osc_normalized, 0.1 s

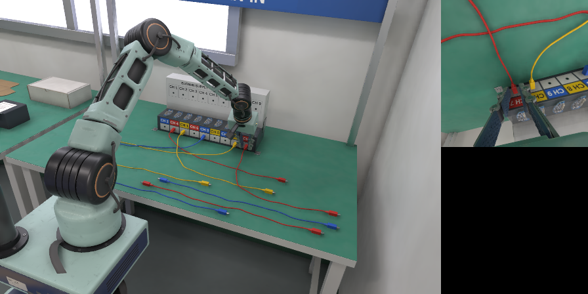R 686 -187 46, 50 0 -87, 1 100 0, 26. Base. Camera -407 -434 674, 82 26 -50, 34 -94 6

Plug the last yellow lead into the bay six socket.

[-0.007, 0.000, 0.017, -0.002, 0.001, -0.016, 0.62, 0.000, 0.000, 0.000]
